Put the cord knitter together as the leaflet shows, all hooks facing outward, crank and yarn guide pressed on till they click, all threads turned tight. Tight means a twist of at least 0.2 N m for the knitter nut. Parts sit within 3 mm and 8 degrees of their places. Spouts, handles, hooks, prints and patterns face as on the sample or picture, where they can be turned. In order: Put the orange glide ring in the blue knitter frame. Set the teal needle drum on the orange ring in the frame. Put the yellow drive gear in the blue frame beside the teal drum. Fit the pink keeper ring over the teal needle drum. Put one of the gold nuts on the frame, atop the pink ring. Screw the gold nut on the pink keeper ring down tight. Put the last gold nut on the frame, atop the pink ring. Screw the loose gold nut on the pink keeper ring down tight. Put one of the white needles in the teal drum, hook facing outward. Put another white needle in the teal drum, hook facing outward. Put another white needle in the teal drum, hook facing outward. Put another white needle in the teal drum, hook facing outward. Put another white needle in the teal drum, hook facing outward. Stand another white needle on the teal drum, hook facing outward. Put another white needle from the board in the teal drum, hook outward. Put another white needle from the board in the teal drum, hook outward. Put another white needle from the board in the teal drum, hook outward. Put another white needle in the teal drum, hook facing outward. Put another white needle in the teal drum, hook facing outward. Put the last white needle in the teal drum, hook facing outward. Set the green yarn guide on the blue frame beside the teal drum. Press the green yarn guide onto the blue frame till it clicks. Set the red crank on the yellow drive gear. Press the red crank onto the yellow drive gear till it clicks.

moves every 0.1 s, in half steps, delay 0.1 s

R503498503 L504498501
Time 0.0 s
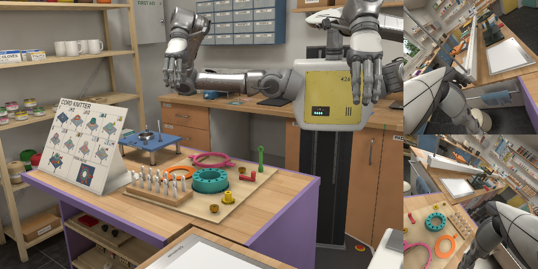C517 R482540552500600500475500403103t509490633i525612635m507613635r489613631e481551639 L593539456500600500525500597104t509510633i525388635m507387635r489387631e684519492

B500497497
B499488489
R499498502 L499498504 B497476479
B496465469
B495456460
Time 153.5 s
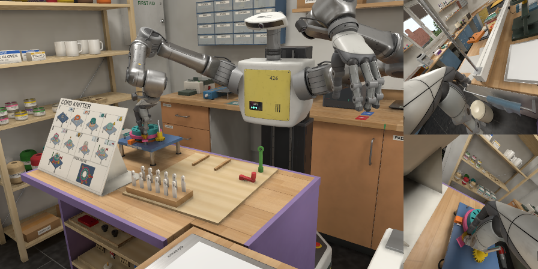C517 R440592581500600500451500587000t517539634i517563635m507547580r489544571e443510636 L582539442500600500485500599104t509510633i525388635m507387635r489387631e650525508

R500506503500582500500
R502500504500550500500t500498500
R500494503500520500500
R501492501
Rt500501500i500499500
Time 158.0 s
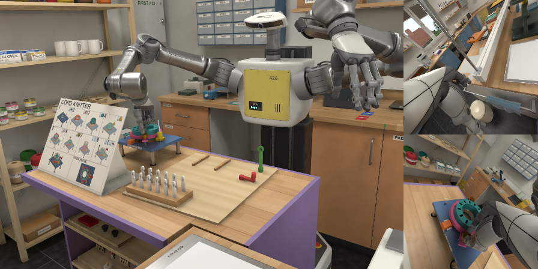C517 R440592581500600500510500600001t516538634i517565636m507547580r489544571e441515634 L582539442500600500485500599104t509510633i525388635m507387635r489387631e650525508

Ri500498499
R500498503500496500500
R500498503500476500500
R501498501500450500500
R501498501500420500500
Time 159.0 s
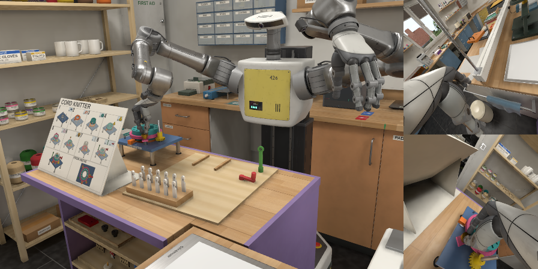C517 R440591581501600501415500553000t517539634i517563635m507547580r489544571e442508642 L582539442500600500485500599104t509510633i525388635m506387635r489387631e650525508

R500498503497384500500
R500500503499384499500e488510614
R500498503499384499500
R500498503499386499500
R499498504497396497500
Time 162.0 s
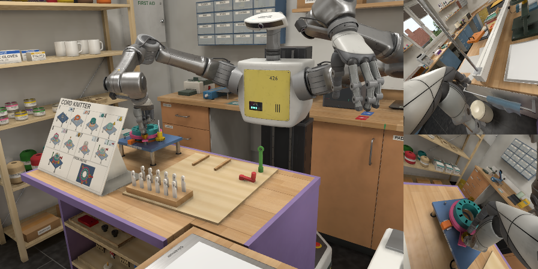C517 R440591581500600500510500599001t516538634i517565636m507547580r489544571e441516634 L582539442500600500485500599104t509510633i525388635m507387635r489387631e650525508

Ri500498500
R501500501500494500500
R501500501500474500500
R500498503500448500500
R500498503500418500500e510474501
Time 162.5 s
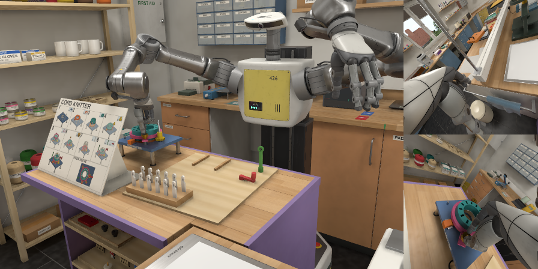C517 R440591581500600500497500600001t516538634i517563636m507547580r489544571e441515634 L582539442500600500485500599104t509510633i525388635m507387635r489387631e650525508

R501498501500394500500
R501498501499384501500
R500498503499384501500e499474548
R499498501500384500500
R499498501500384500500
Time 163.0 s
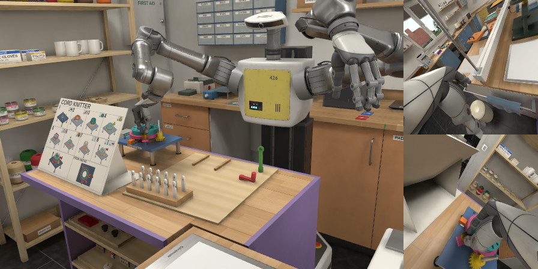C517 R440591581500600500414500551000t516538634i517563636m507547580r489544571e442508642 L582539442500600500485500599104t509510633i525388635m507387635r489387631e650525508

R500498503499384501500e488500598
R500498503497384500500
R500500503499384499500
R500498503499388499500e495530615
R500500503499396499500
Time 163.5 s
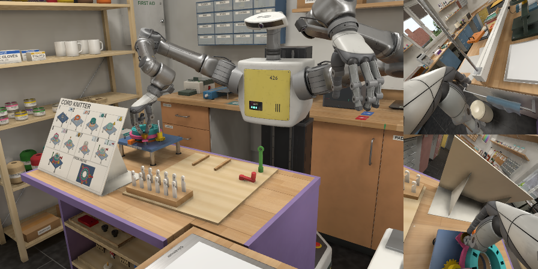C517 R440592580500600502415501448000t516538634i517563636m507547580r489544571e439509669 L582538442500600500485500599104t509510633i525388635m506387635r489387631e650525508

R500498503497404497500
R499500501497424497500
R496502502496448499500
R497506500
R500508500497502497500
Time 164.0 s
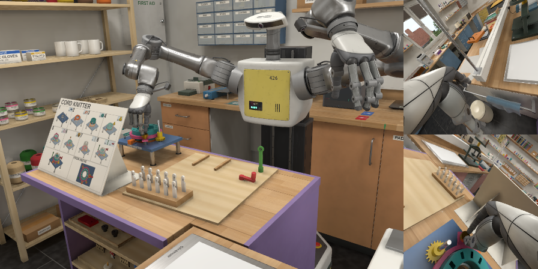C517 R439592580498600501468500405000t516538634i517562636m507547580r489544571e439516687 L582538442500600500485500599104t509510633i525388635m507387635r489387631e650525508

R503510503500534497500t500501500i500501500e499484477
R503510503500564497500e501472455
R501510501501584499500
R500508503501602499500i500501500
R499508501500614500500
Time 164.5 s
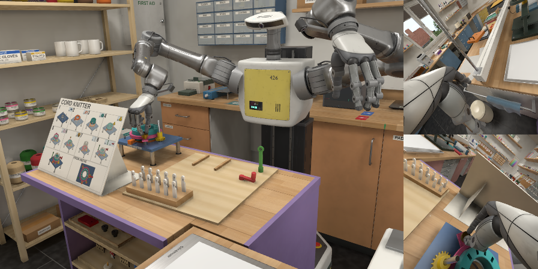C517 R440592581500600500428500431000t517538634i517562635m507547580r489544571e440512681 L582538442500600500485500599104t509510633i525388635m506387635r489387631e650525508

R500508500501618501500e505474365
R501508501501620501500i499502501e511480361
R501508501501620501500e513496371
R501508501503620500500e512512386
R500508503503620500500e510522403
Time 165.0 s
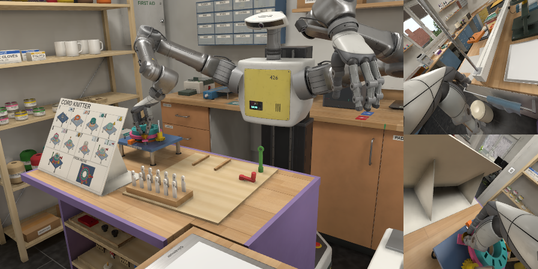C517 R440592580500600499405501531000t517539634i517562635m507547580r489544571e441507651 L582539442500600500485500599104t509510633i525388635m506387635r489387631e650525508

R502510504503620500500i500502501e505532421
R502510504503618500500t500500501e500538438
R502508504501614499500e495540458
R501508501500602500500i499502500
R501506501500580500500t500499500
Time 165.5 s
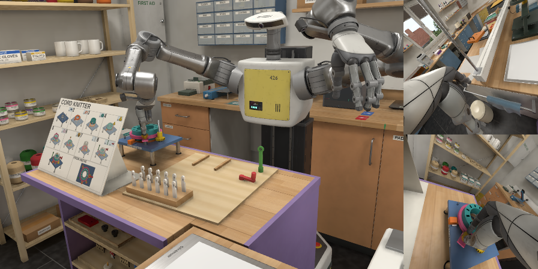C517 R440592581500600500481500598000t517540635i517563636m507547580r489544571e442513635 L582539442500600500485500599104t509510633i525388635m507387635r489387631e650525508

R500500503500546500500
R500494503500518500500t499497500
hold
Rt500499500i500499500
hold
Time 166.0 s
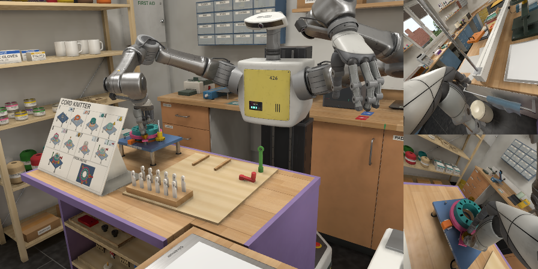C517 R440592580500600500510500600001t516537635i517564636m507547580r489544571e441516634 L582539442500600500485500599104t509510633i525388635m506387635r489387631e650525508

Rt500501500
R500498503500496500500
R500498503500474500500
R501498501499448499500
R503498503499418499500e510474504
R503498503500394500500
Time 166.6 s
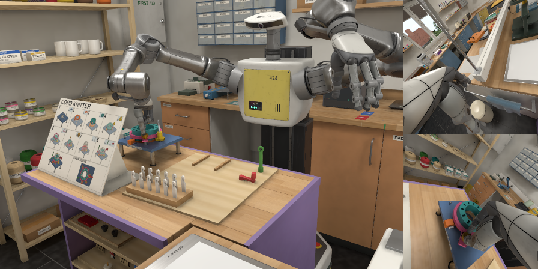C517 R440592580500600500490500600000t516538635i517563636m507547580r489544571e441515634 L582539442500600500485500599104t509510633i525388635m507387635r489387631e650525508

R500496503500384500500
R500496503500384500500
R500498503499384501500e495478564
R500498503499384501500
R500498503500384500500
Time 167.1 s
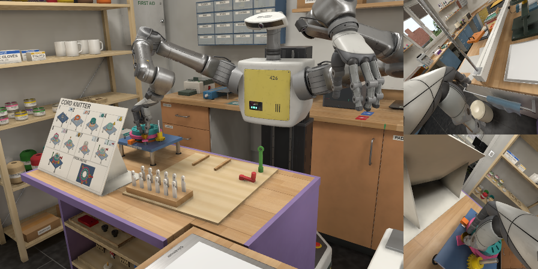C517 R440592580501600501409500542000t516538635i517563636m507547580r489544571e442507646 L582539442500600500485500599104t509510633i525388635m507387635r489387631e650525508

R500498503499384499500
R500500503499384499500e491520619
R500498503499388499500
R500498503497396497500
R500500503497406497500
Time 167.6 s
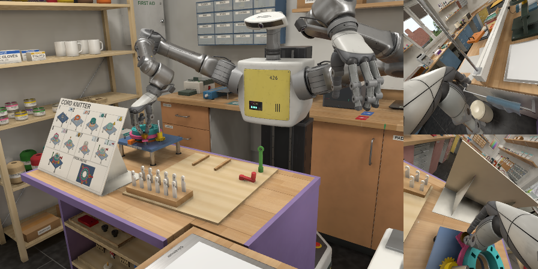C517 R440591580499600502421501439000t516538635i517563636m507547580r489544571e439510675 L582538442500600500485500599104t509510633i525388635m506387635r489387631e650525508

R499500501497424497500
R497502500497448497500
R499506501497476497500
R500508503497502497500
R503508503499536499500e501484479
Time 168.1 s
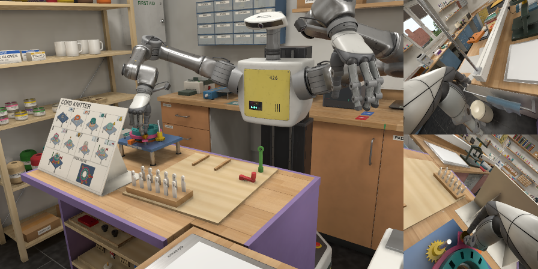C517 R440592580499600501469501405000t516538635i517563636m507547580r489544571e439517687 L582538442500600500485500599104t509510633i525388635m507387635r489387631e650525508

R503508503501568499500e500472453
R501508501501588499500e499470431
R499508501500604500500t500499500i500499500e498468405
R499506501500614500500e501470381
R500506503501620501500
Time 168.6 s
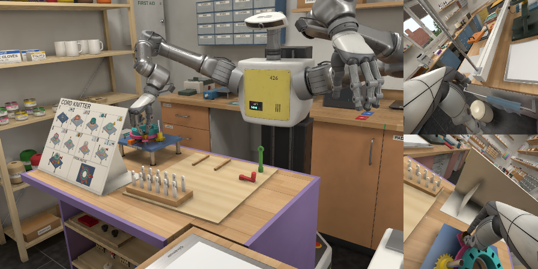C517 R440592581501600500420501440000t517539635i517563635m507547580r489544571e439511675 L582539442500600500485500599104t509510633i525388635m506387635r489387631e650525508

R500506503503620503500
R502506504504620501500e512498375
R502506504503620500500
R502506504501620501500i500502500
R502506504501618501500e507530422
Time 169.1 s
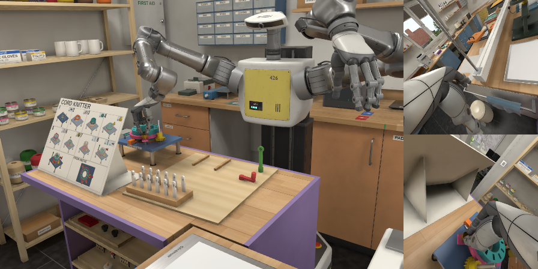C517 R440592581501600500410501544000t517538634i517561635m507547580r489544571e441508646 L582539442500600500485500599104t509510633i525388635m506387635r489387631e650525508

R503506503501618499500
R501506501501614499500t500499500i499502501
R500506503500600500500
R500504503500576500500e494524489
R500496503500542500500
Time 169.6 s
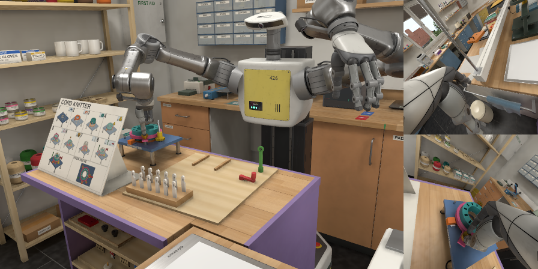C517 R440592581500600500491500600000t517538634i517563636m507547580r489544571e441516634 L582539442500600500485500599104t509510633i525388635m507387635r489387631e650525508

R501492501500516500500
hold
Ri500499500
R502496504
hold
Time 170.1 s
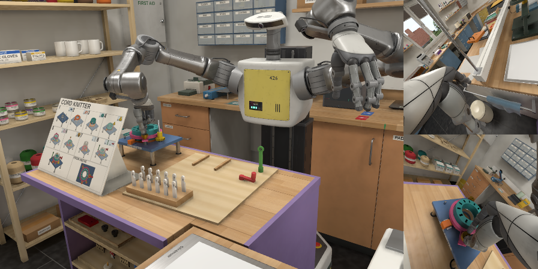C517 R440592580500600500510500599001t516538634i517564636m507547580r489544571e441516634 L582539442500600500485500599104t509510633i525388635m507387635r489387631e650525508

R500498503500494500500
R500500503500472500500e508490488
R501500501500444500500e518468489
R501498501500414500500
R500496503500394500500e511464518
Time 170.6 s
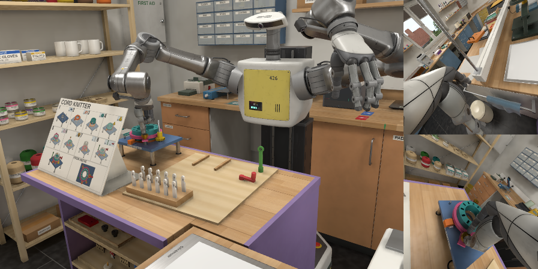C517 R440592581501600500489500599001t516538634i517563636m507547580r489544571e443513634 L582539442501600500485500599104t509510633i525388635m507387635r489387631e650525508

R500498503499386501500
R500498503499384501500
R499498504499384501500
R499498504500384500500
R500498503500384500500
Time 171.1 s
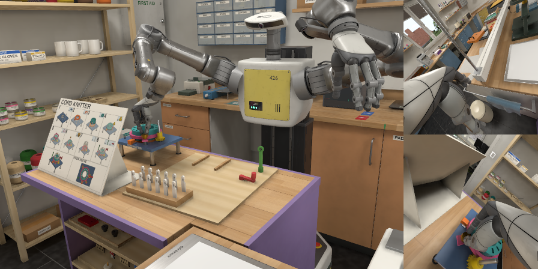C517 R440592581500600500408500540001t516538634i517563636m507547580r489544571e443505646 L582539442500600500485500599104t509510633i525388635m507387635r489387631e650525508

R499498501497384500500
R500498503497384500500
R500500503499388499500e495530612
R500500503499396499500
R500498503497406497500
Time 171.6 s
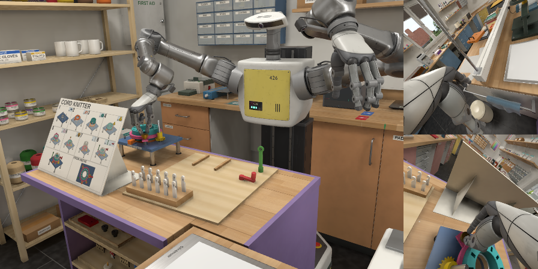C517 R440592581499600502422501438001t516538634i517563636m507547580r489544571e440510675 L582538442500600500485500599104t509510633i525388635m507387635r489387631e650525508

R497500503497428497500
R496502502496450496500
R497506500497478497500
R499508501497506497500
R503508503499538499500
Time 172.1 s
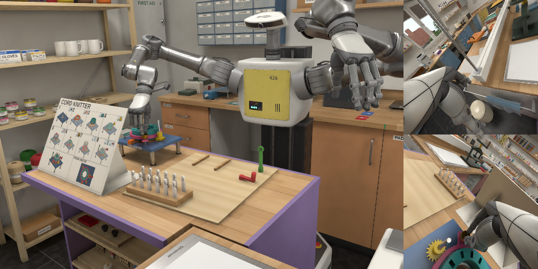C517 R439592581499600501469500405000t516538634i517562636m507547580r489544571e439517687 L582538442500600500485500599104t509510633i525388635m507387635r489387631e650525508

R502508504501568499500t500501500i500501500e501472455
R500508503501588499500e500466429
R499508501501604499500e499466404
R499508501500614500500i500501500e501468378
R500508503501620501500e505474365
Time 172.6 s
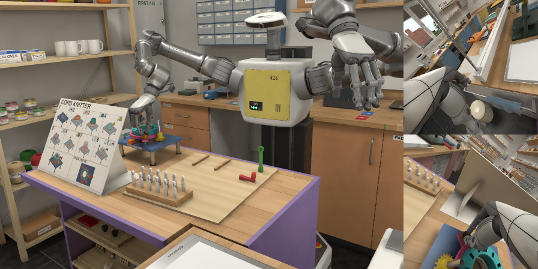C517 R440592581501600500420500441000t517539634i517561635m507547580r489544571e440510675 L582539442500600500485500599104t509510633i525388635m507387635r489387631e650525508

R500506503503620500500i499503500e510486365
R500506503503620500500
R500506503503620500500i499503501e518502386
R500506503503620500500
R500506503501618501500t500499500
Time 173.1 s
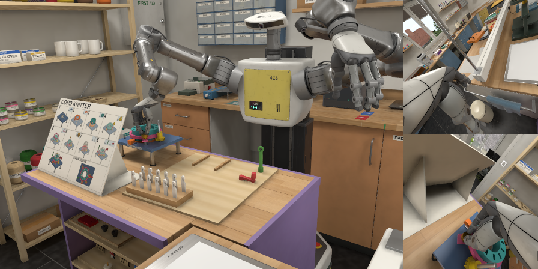C517 R440593581501600499410501544000t517539634i517562635m507547580r489544571e443506646 L582539442500600500485500599104t509510633i525388635m506387635r489387631e650525508

R502506504503620500500e500536441
R502506504501616499500
R502506504500600500500t500499501i499503501
R500504503500576500500
R500498503501544499500
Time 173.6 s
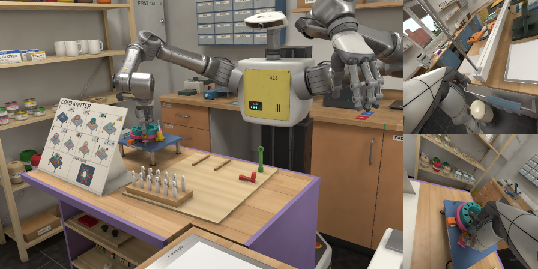C517 R440593581500600500491500600000t517539634i517563635m507547580r489544571e442513634 L582539442500600500485500599104t509510633i525388635m506387635r489387631e650525508

R500492503
Ri500501500
Ri500498500
Rt500500499
hold
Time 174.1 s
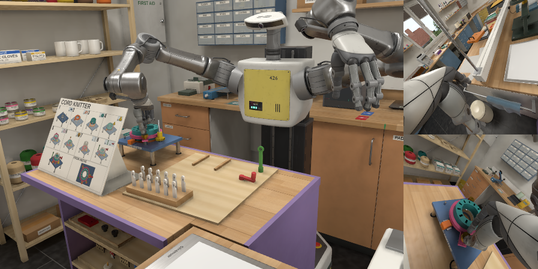C517 R440592581500600500510500600001t516538635i517564636m507547580r489544571e442515634 L582539442500600500485500599104t509510633i525388635m507387635r489387631e650525508

R500498503500494500500i500499499
R500498503500472500500
R501498501499444501500e510480495
R501498501497414500500
R503498503500394500500
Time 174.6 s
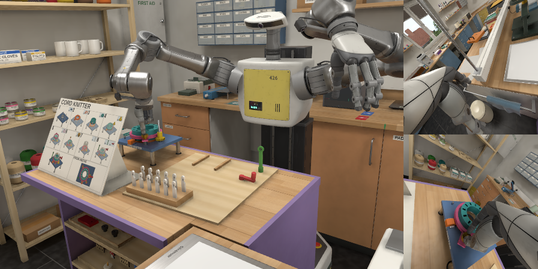C517 R440592581500600500480500598000t516538634i517562635m507547580r489544571e443513634 L582539442500600500485500599104t509510633i525388635m507387635r489387631e650525508

R500498503500386500500e504470534
R500498503500384500500
R500498503500384500500
R499498501497384500500e489490585
R500498503497384500500
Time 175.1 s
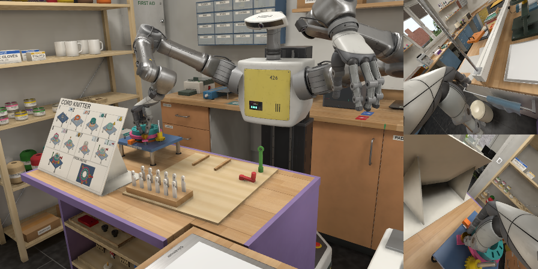C517 R440592581501600501404500529000t516538634i517562635m507547580r489544571e443506646 L582539442500600500485500599104t509510633i525388635m507387635r489387631e650525508

R500498503499384499500
R500500503499384499500
R500498503499388499500e495532612
R499498504497398497500
R500498503497408497500
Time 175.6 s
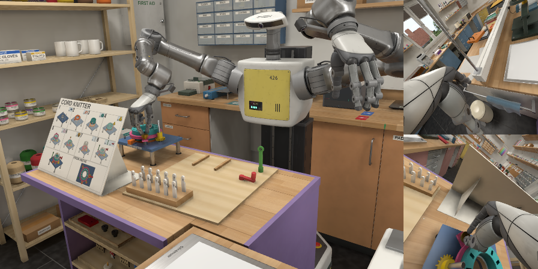C517 R440592581500600502428502430000t516538634i517562635m507547580r489544571e440509675 L582538442500600500485500599104t509510633i525388635m506387635r489387631e650525508

R499500501496426499500
R497504500496450499500
R497506500497480497500
R499508501497506497500
R501508501500538497500e500482476
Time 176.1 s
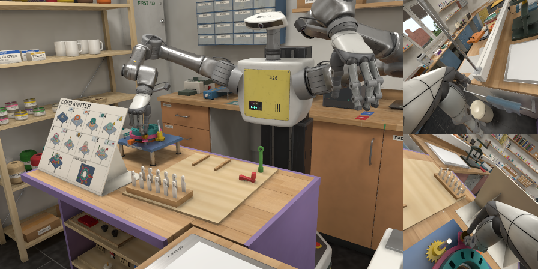C517 R440593580499600501468500405000t516538634i517561635m507547580r489544571e439516687 L582538442500600500485500599104t509510633i525388635m507387635r489387631e650525508

R503508503501566499500t500501500i500502501e501470455
R501508501501586499500e500468432
R500508503501604499500e499468407
R499508504500616500500t500500501i499502501e502468380
R500508503501620501500i499503501e506474367
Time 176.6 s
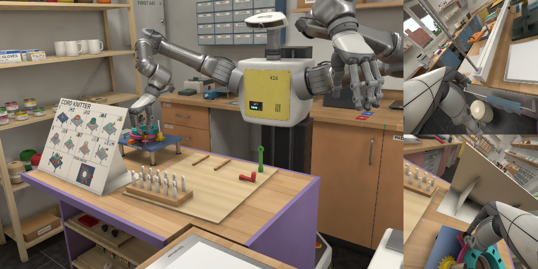C517 R440593580501600499414501450000t517539634i518561635m507547580r489544571e440509675 L582538442500600500485500599104t509510633i525388635m506387635r489387631e649525508

R500508503503620500500e512486366
R500508503503620500500e513498376
R500508503503620500500e513512389
R500508503503620500500i499504501e509522405
R500508503503618500500t500499500
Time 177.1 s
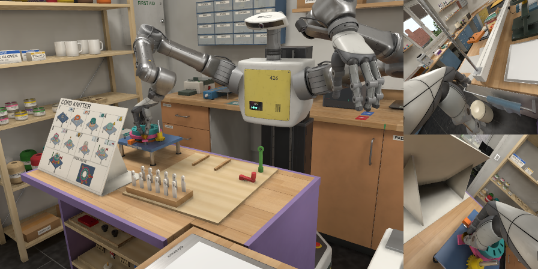C517 R440593580501600499416501554000t517539635i517562635m507547580r489544571e443506646 L582539442500600500485500599104t509510633i525388635m507387635r489387631e650525508

R502508504501618501500
R502508504501614501500
R500508503500600500500
R500504503499576499500t500498500e494526486
R500498503499544499500
